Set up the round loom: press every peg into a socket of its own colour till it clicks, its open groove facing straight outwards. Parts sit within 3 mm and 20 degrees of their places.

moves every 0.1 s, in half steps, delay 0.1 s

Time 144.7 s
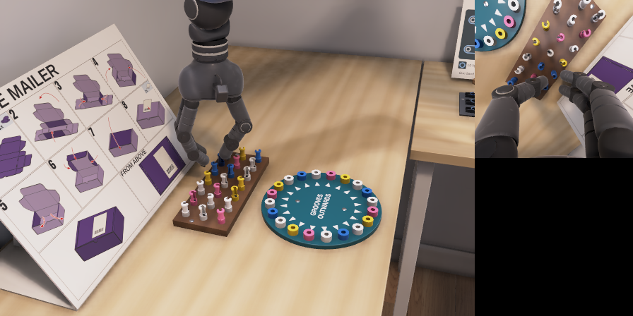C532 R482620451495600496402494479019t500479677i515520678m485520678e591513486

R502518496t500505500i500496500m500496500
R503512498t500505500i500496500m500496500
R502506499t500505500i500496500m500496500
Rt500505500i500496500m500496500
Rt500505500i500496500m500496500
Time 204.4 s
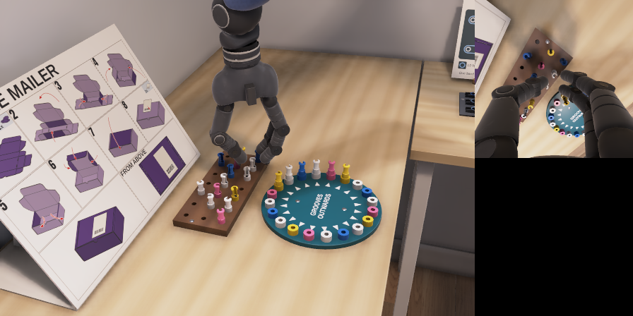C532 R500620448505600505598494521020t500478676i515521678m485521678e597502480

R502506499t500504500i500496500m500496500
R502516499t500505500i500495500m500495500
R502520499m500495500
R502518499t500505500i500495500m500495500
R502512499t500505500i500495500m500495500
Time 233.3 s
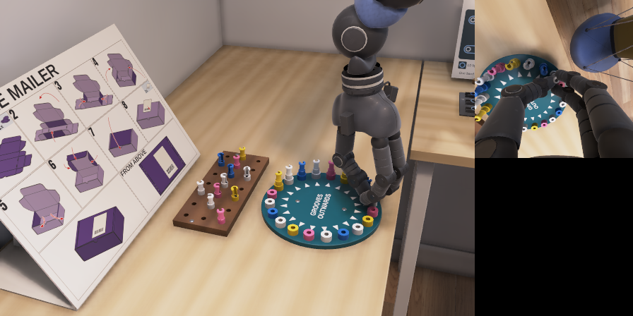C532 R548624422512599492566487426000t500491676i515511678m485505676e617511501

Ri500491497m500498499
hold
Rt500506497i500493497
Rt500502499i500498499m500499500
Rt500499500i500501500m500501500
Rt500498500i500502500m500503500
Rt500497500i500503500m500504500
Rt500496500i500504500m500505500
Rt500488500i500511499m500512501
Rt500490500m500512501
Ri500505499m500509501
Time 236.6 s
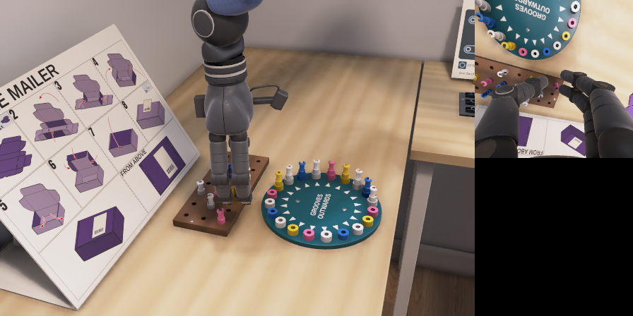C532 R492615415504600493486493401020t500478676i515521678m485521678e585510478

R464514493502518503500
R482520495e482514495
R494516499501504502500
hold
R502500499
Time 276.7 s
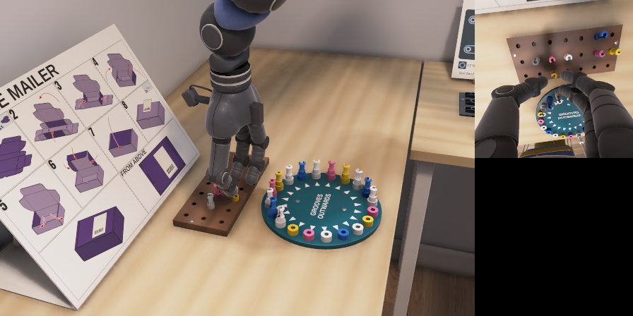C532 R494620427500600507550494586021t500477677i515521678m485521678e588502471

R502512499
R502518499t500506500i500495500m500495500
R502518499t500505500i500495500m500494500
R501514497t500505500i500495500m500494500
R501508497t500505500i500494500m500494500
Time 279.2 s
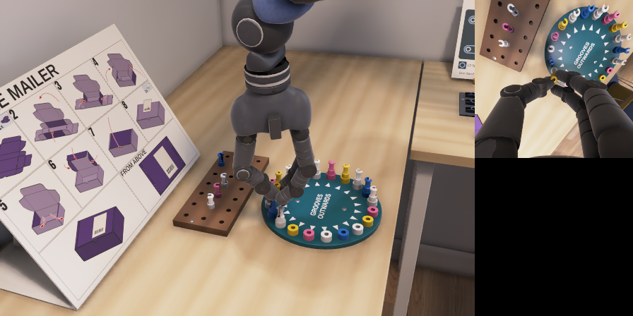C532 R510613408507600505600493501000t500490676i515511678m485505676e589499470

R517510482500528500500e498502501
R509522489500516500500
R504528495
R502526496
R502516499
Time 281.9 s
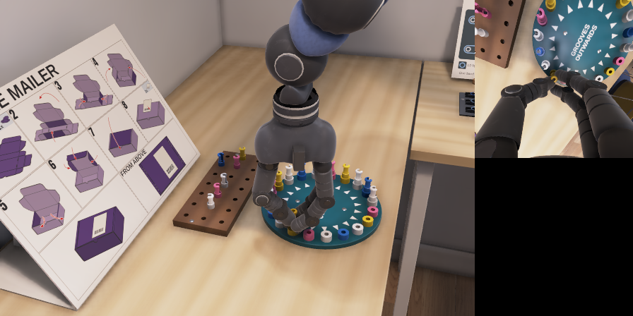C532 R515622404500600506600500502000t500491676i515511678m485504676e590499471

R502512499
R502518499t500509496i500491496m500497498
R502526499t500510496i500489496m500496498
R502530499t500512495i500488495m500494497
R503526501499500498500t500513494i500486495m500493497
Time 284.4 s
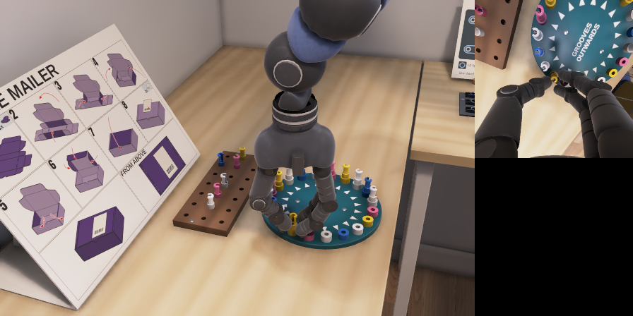C532 R515624404501600506600499502010t500483676i515518678m485513677e589500471

Rt500499500
Rm500502500
Rt500501500
hold
R501494497
R501486497
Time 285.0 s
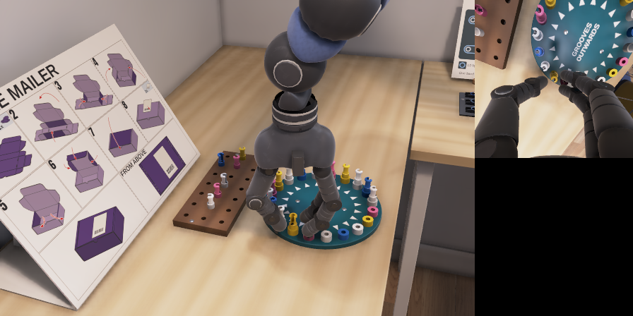C532 R515624404501600506600499502021t500477676i515521678m485521678e589500471

R502478499
R500472500500502500500
R498468504500504500500
R492470513500514500500
R484476527500526500500
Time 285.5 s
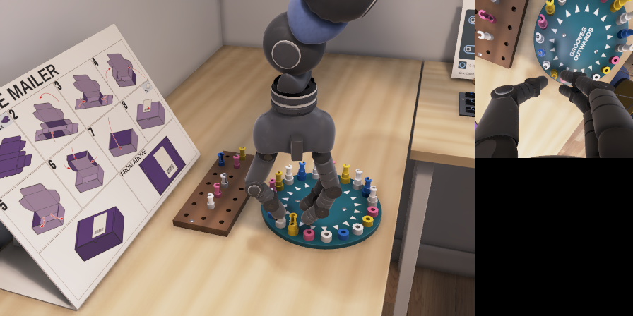C532 R515618405501600505600499499021t500477676i515521678m485521678e592498471

R475486545501542497500e502510513
R464492565501558497500e498518518
R457496576499568498500e495528529
R454498586499574498500e494534535
R454498590500576500500e494536535
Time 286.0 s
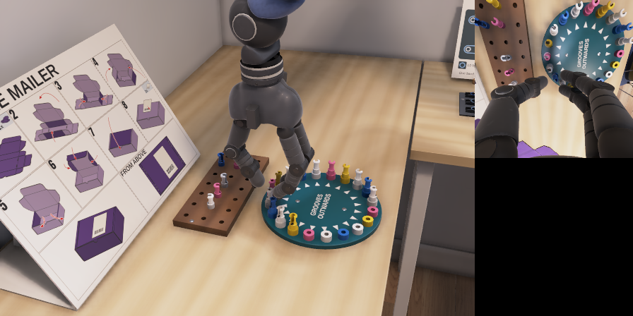C532 R506615422505600502587497451021t500477676i515521678m485521678e593501476

R456496589500576500500e496536534
R457496586500574500500e497530528
R459496583500572500500e502510513
R465498574500564500500e502508511
R475500557501550502500e500516514
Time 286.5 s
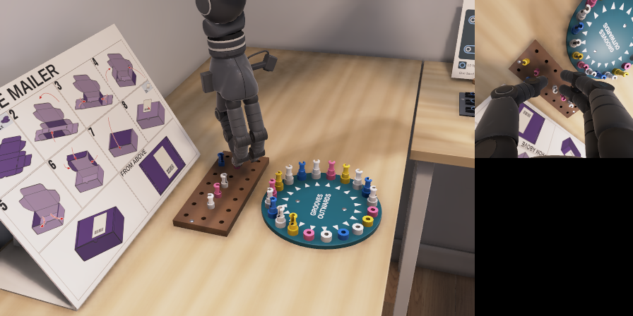C532 R494615446506600496534494406021t500477676i515521678m485521678e593508483

R484510537501532502500e497522517
R492520520501516502500
R497520507501506502500
R500510500
hold
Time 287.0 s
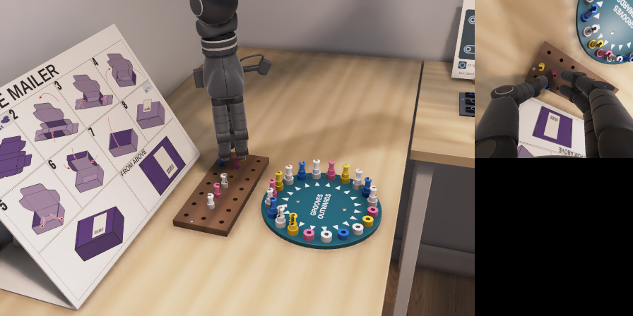C532 R491620454504600495513494401021t500477676i515521678m485521678e592512487

hold
R501498497
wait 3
R502506496t500504500i500494499m500495500
R502516496
R501520497t500504500i500494500
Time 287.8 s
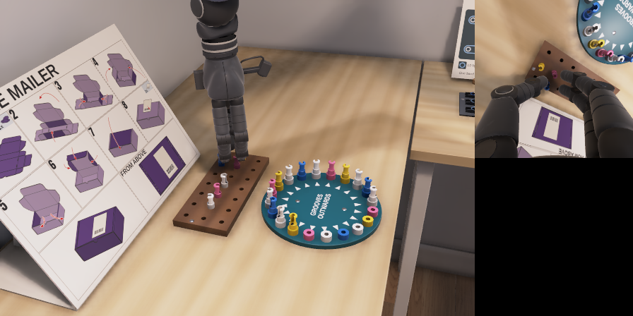C532 R491621454504600495513495401019t500478676i515520678m485520678e592513487

R501518497t500504500i500495500m500495500
R501512497t500504500i500496500m500495500
R501504497t500504500i500495500m500495500
R501500497t500504500i500495500m500495500
Rt500504500i500495500m500495500
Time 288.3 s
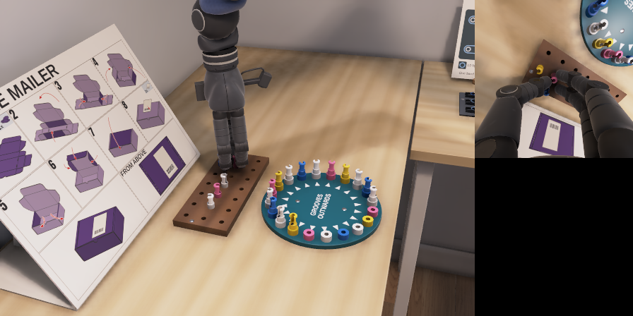C532 R491625454504600495514495401005t500485676i515512678m485512678e591515489

R501492497t500504500i500499500m500496500
R502486499t500501499i500498499m500499499
R502476499t500503498i500495498m500498499
R501466497t500505497i500493497m500498498
R501460494500498500500e502480484
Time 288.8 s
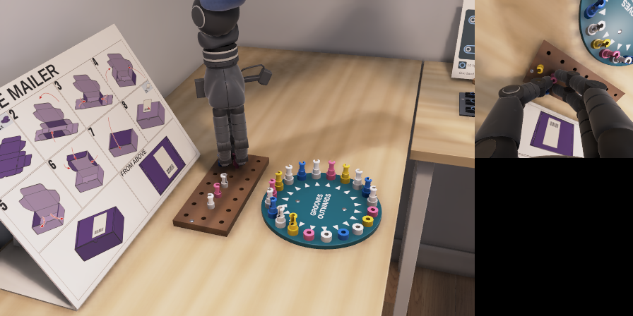C532 R491623454504600495513495401000t500487676i515510678m485507677e592515489

R505462489500492500500t500503499i500496498
R510466479502480499500t500501500m500501501
R518474466502466499500
R527482451500448500500
R534488439500434500500i500497499
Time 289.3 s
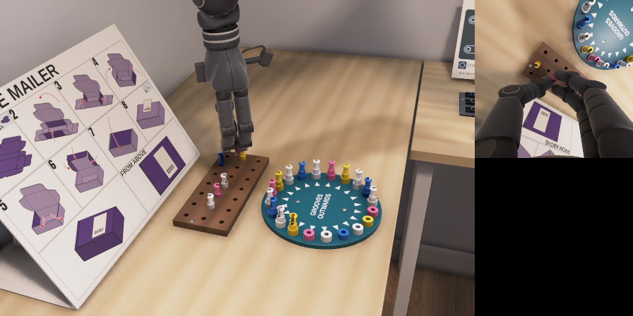C532 R493614449505600496528495404000t500488676i515509678m485507677e594508484

R538492431500428500500t500503499i500496499e508468473
R541498427500424500500t500504499m500499500e508468473
R542498426500422500500i500495498m500498499e509470475
R542498429498422501500t500505498i500494497e511474476
R543496431498422501500i500493497m500498499e512474478
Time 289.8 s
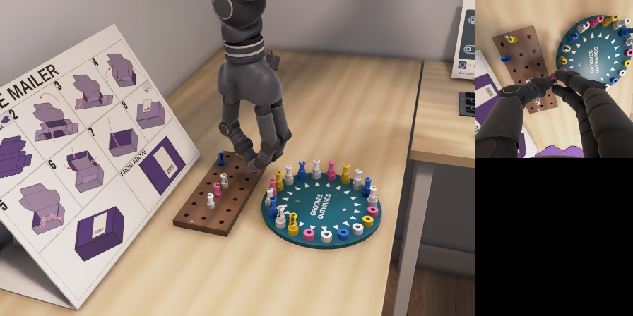C532 R503613431505600501583496444000t500488676i515510678m485506677e596499476

R544498432498422501500t500505498m500498499e511474476
R544496432498422501500t500505498i500492497
R544498432497422499500
R543498435499424498500
R541500442499430498500e509480477
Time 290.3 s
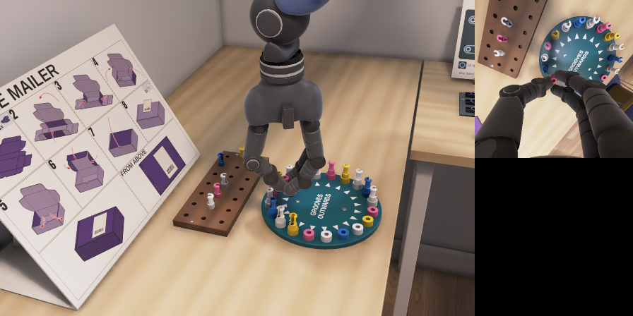C532 R514613413503600503599497515000t500489676i515509678m485504676e600491469

R533500452497442499500e509484484
R524504465497458499500
R514516478497476499500
R507526488500488500500t500504498i500493497
R502526496500496500500t500502499i500495498m500501501
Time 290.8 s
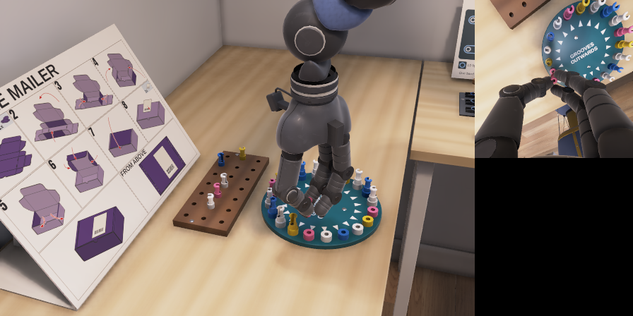C532 R522615402501600504581497559000t500489676i515509678m485504676e601487465

R502522496t500501500i500496498m500502501
R502514499
R502506499
Ri500496499
hold
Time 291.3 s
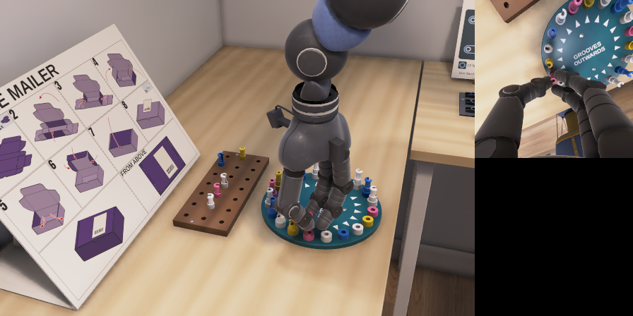C532 R522621401501600504580497560000t500488676i515509678m485506677e598490466

hold
hold
hold
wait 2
R502502499497506502500t500505498i500494497m500498499
R502504499495510503500t500507497i500492497m500496499
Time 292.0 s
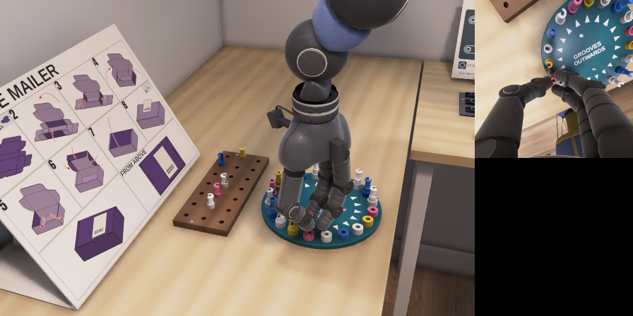C532 R522621401501600503580497560000t500488676i515509679m485506677e598490466

R503504501t500507497
R501502497499502503500t500507497i500491496m500497499
R499502496
R501504497
R502510499t500508497i500490496m500498499
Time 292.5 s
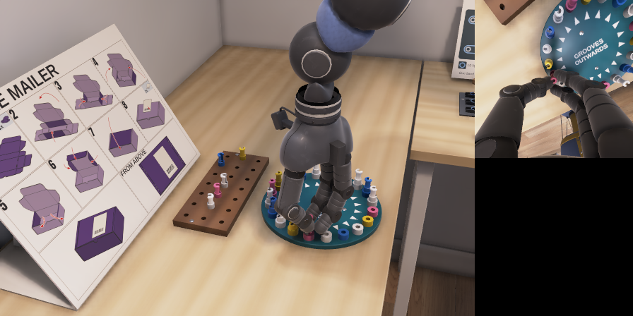C532 R522622402499600501583500556000t500489676i515509678m485503676e599492469

R502518499t500509496i500489495m500496498e490508499
R502524499t500511495i500488495m500495497
R502528496t500513494i500486494m500494497
R502526499t500510496i500489496m500496498
Rt500508497i500490497m500498499
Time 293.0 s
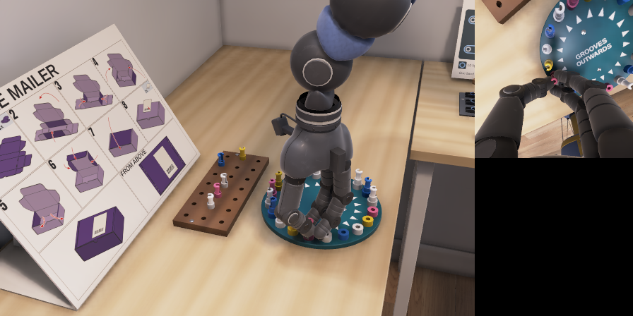C532 R522625402498600501583501557000t500491675i515509677m485502675e598492469

R502508499t500504499i500493499m500501501
R502496499t500502500i500495499m500502501
R502496499
R502496499
Rt500505498i500494498
Rt500506498i500493498m500499500
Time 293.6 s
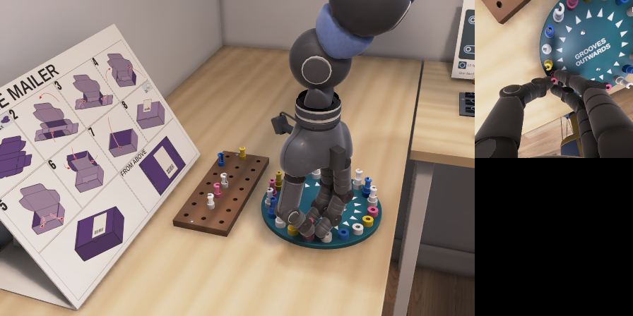C532 R522624402499600501582500557000t500489676i515509678m485504676e598492469

Rt500507497m500498499
Ri500492497
Rt500507497m500498499
hold
Rt500506498i500494498
Rt500502499i500498499m500499500
Rt500499500i500501500m500501500
Rt500498500i500502500m500503500
Rt500497500i500503500m500504500
Rt500496500i500504500m500505500
Rt500489500i500512499m500513501
Rt500489500i500509499m500513501
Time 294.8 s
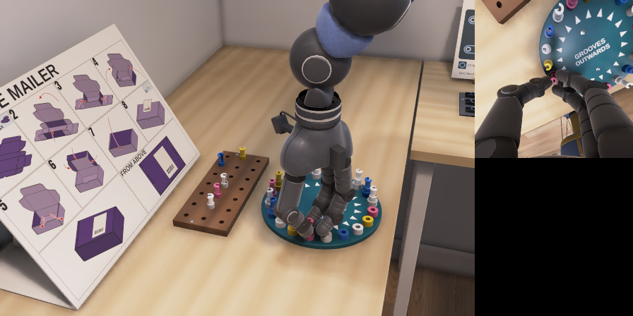C532 R522624402499600501582500557003t500485676i515513678m485508676e598492470

Rt500495500i500506500m500510502
Rm500505501
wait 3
R501496497
R501492497
R501482497
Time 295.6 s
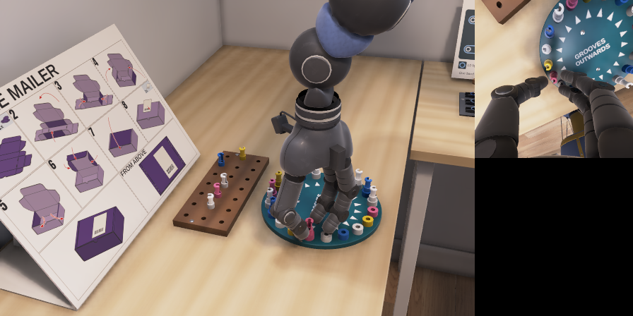C532 R522624402499600501582500557020t500478676i515521678m485520678e598492470

R501474497m500501501
R497468499502504499500
R489468505502508499500e508488490
R467474512502520499500e495496489
R445480522502534499500e477506487
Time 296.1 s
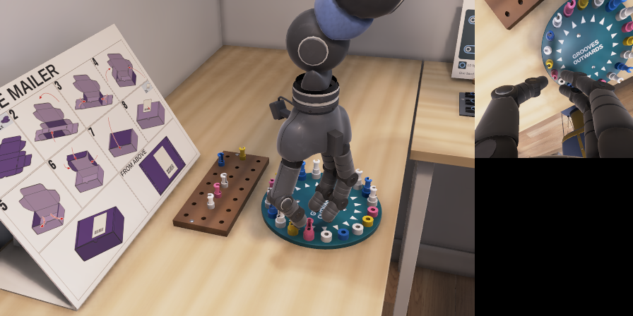C532 R521618402499600502584500554021t500478676i515521678m485521679e601490468

R416490536503548498500e456518484
R394496546503562498500e438528479
R384500550503568498500e427536474
R389498550503568498500e428538471
R406500543503556498500
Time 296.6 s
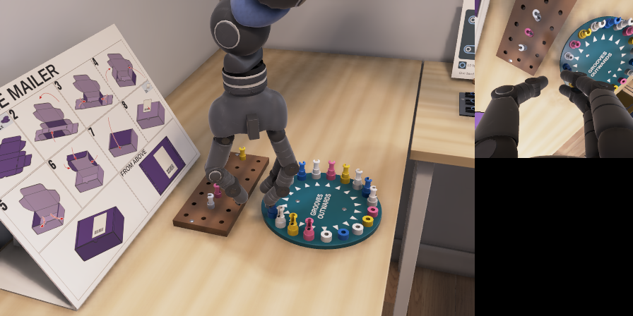C532 R497615413504600502600496509021t500478676i515521678m485521679e588495463

R430506532503542498500
R459514518503526501500
R483522507502512503500
R496516501
R499506498
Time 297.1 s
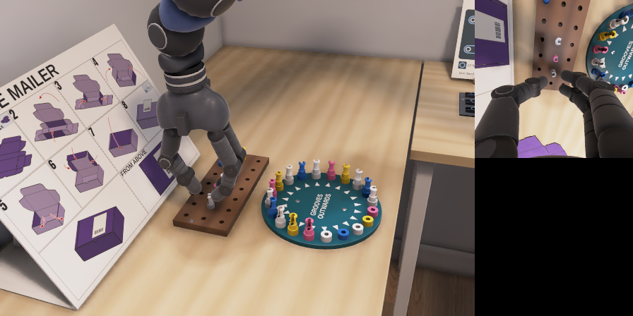C532 R481619421506600502596494474021t500478676i515521678m485521679e577502459

R501500497
hold
hold
hold
R502506499t500504501i500495500m500494500
R503516498
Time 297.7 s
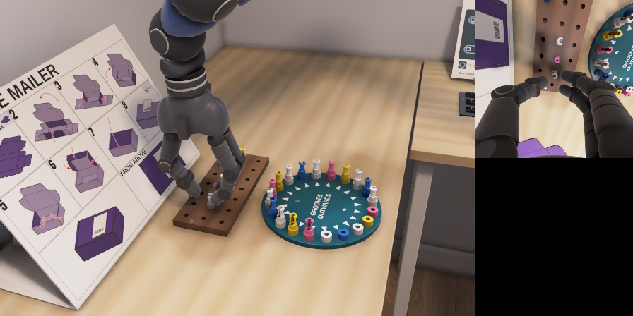C532 R481620421506600502597495474021t500478676i515521678m485521679e577503460

R503520498t500505500i500495500m500494499
R501518497t500506500i500494500m500494500
R501512497t500506500i500495500m500494500
R501506497t500505500i500494500m500495500
Rt500506500i500494500m500494500
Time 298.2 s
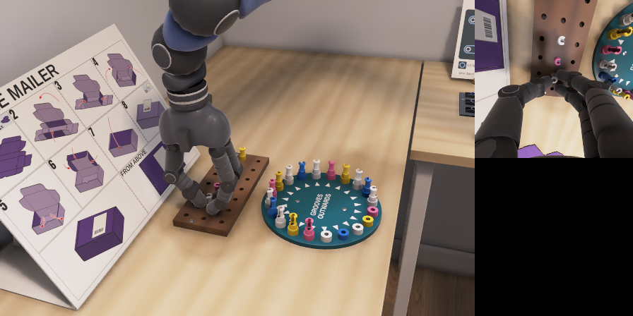C532 R481625421506600502597495474003t500486677i515513678m485512679e575506461

Rt500501499i500499499m500499499
R502494499t500503498i500497498m500498498
R502488499t500506497i500495497m500497498
R502476499t500507496i500494497m500496498
R502466496t500506498
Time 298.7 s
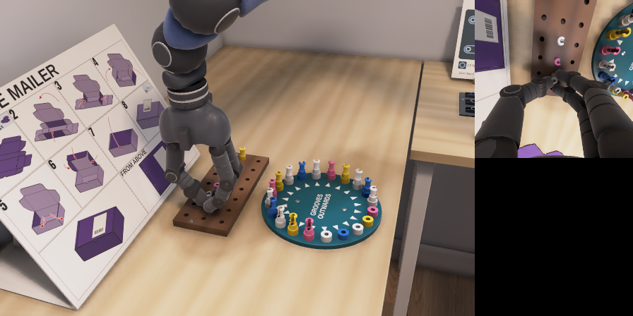C532 R481624421506600502597495474000t500490676i515511678m485507677e575505461

R506462494502498499500t500504499i500495498m500498500e508480483
R512462492502492499500t500501500i500496499m500501501e512478485
R529466486500480500500i500497499e523474495
R549472477500466500500
R576480466500450500500
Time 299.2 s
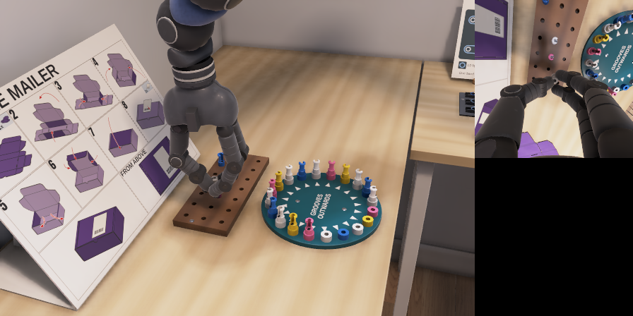C532 R485615419505600503599495485000t500490676i515511678m485506677e580499459

R594488457498436501500m500501500
R606494454497426499500i500496498e563464518
R610498453497422499500t500503499i500495498m500499500e565464515
R608498453497426499500e560472515
R599498458497432499500t500504498i500494498m500498499e554478517
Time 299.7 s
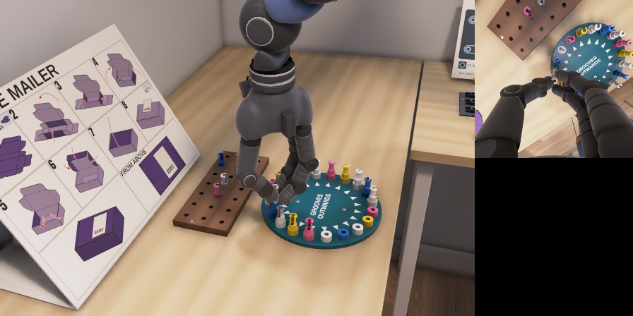C532 R512613408501600505588497548000t500490676i515511678m485506677e597488462

R581502466499444498500t500505498m500498499
R560508475498458497500i500493498
R537518483498474497500t500505498m500498499
R516526492497488499500
R507528496t500504499m500499500
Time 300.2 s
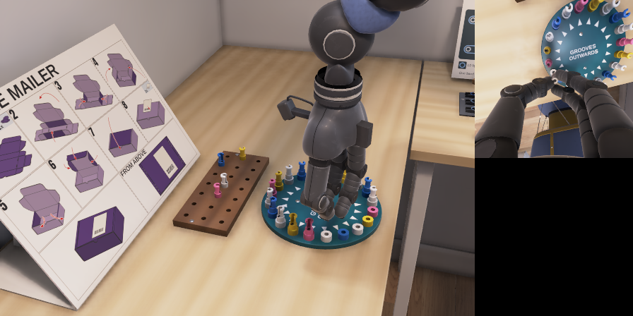C532 R529616401500600504562497579000t500490676i515511678m485505676e606484465

R503522498500498500500t500502499i500495498m500501500
R501512497t500501500i500496499m500501501
R501506497i500496498
hold
hold
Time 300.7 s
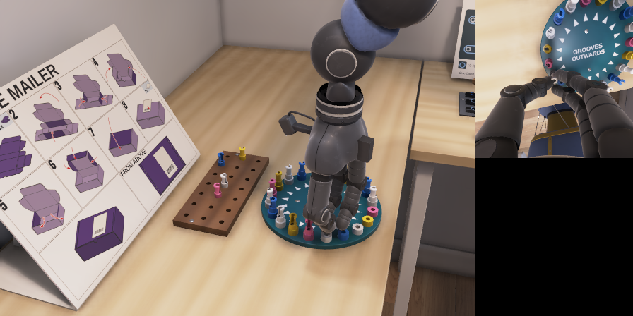C532 R529621400500600504560497580000t500489677i515511678m485506677e603487466

hold
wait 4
R502500499494502502500t500505498i500495498m500498499e508508519
R502502499489504502500t500508496i500493497m500496498
R502502499491502501500i500492497
Rt500507497
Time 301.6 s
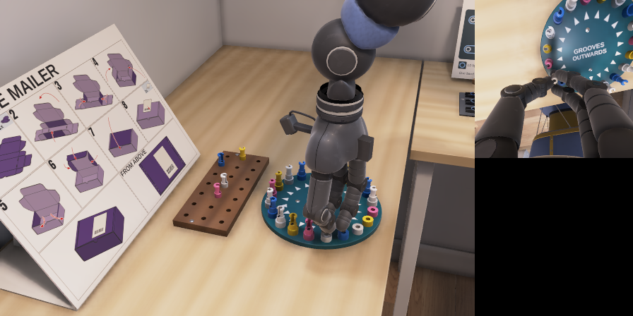C532 R529621401499600500562501579000t500490676i515511678m485505677e605488470

R499502496i500491497
R501504497
R502510499
R503518498t500507497i500491496m500497499
R502524496t500509496i500489495m500495498
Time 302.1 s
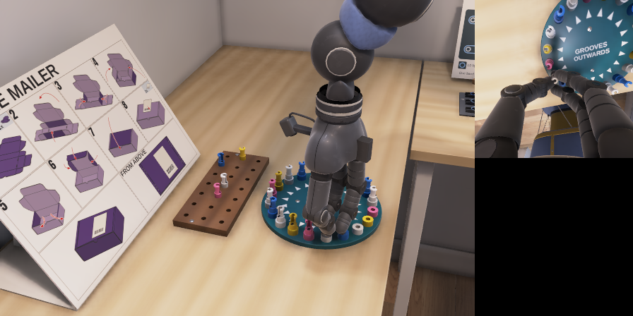C532 R529623401499600498562502579000t500491676i515510678m485504676e604490471

R501526497t500511495i500488495m500494497
R502520499500500500500t500513494i500489496m500494497
R503518498t500508497i500491498m500497499
R502506499t500504499i500494499m500500501
R502496499t500502500i500496500m500502501
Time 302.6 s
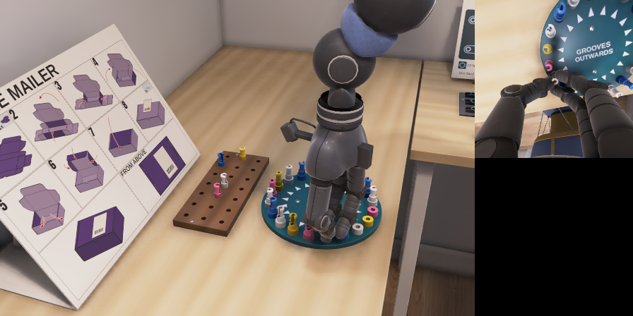C532 R529625400498600499562502579000t500492675i515511677m485503676e603491472

R502494499m500501500
R502494499t500504499i500495499
hold
Rt500506497i500494497m500498499
Ri500493497
Rt500507496m500497499
Rt500508496i500492497m500497499
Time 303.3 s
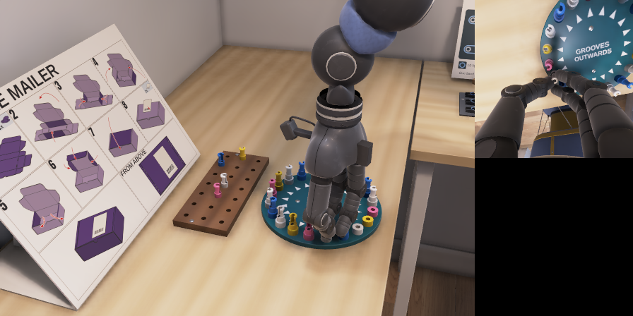C532 R529624401499600498562502579000t500491676i515511678m485505676e604491472

Rt500509496m500497499
Rt500507497i500493498
Rt500502499i500498499m500499500
Rt500499500i500501500m500501500
Rt500498500i500502500m500503500
Rt500497500i500503500m500504500
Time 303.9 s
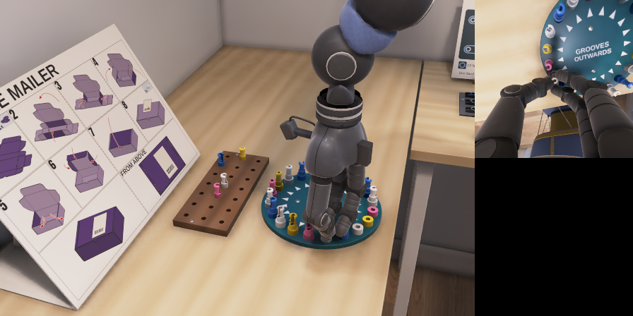C532 R529624401499600498562502579000t500490676i515512678m485504676e604491472

Rt500496500i500504500m500505500
Rt500489500i500510500m500513501
Ri500507499m500512501
Ri500504500m500510502
Ri500501500m500505501
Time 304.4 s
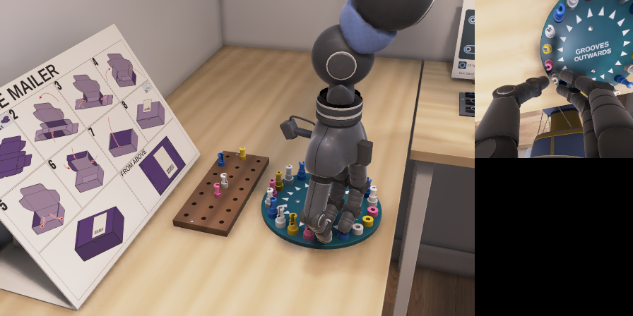C532 R529624401499600498562502579018t500479676i515520678m485517677e604490472

hold
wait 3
R501492497
R501482497e509492496
R502474499
R499468498500504500500
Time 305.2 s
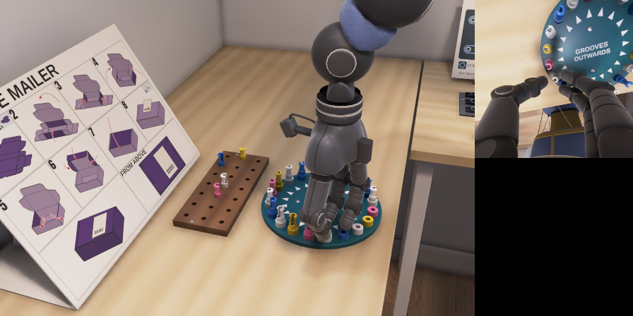C532 R529622401499600498562502579021t500477676i515521678m485521678e605490471

R492468503500508500500
R479474512502518499500
R464482519503532498500
R447490528504548499500e476506489
R432494538504560499500e466512489
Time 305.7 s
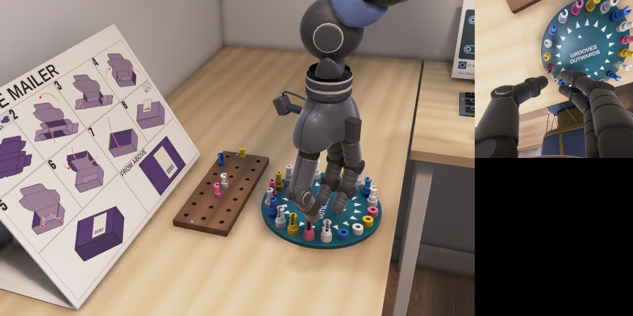C532 R524615403499600499572501569021t500477676i515521678m485521678e606488470

R422496542504568499500e455522489
R418500547505572497500e447526489
R415498549505574497500e445528489
R415498549503572498500e445530489
R419498549503570498500
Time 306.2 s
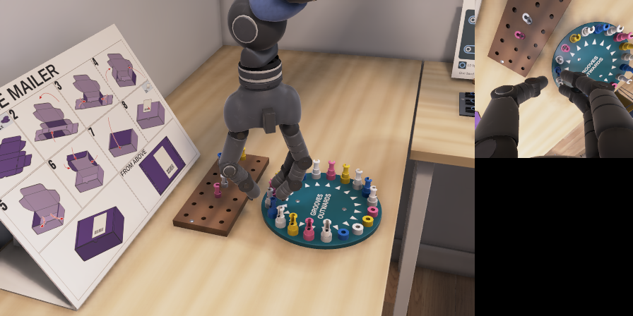C532 R503615416503600501599497512021t500477676i515521678m485521678e594493467

R426498547503566498500
R439500538504552499500
R456506527504538499500
R474514515503524501500
R489522505500510500500
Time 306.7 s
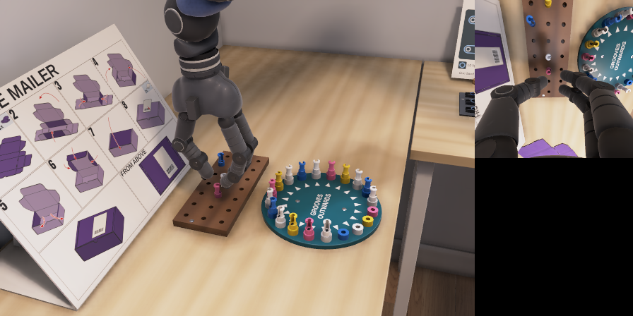C532 R485616428507600501591494458021t500477676i515521678m485521678e582501465

R497516502
R499508498501500502500
hold
hold
hold
